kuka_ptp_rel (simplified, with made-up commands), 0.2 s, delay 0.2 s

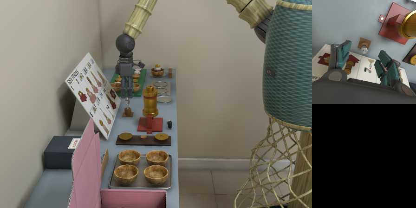R joints 138 30 5 108 -47 -36 37, 692 -388 119, 0 0 -100, 24 97 0, 76. Torso joints 666. Base. Camera 938 1152 735, -22 -89 -40, -97 24 -1

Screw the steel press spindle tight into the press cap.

PTP_REL {A1 -0.10, A2 0.02, A3 0.02, A4 -0.09, A5 0.04, A6 0.00, A7 -0.07}
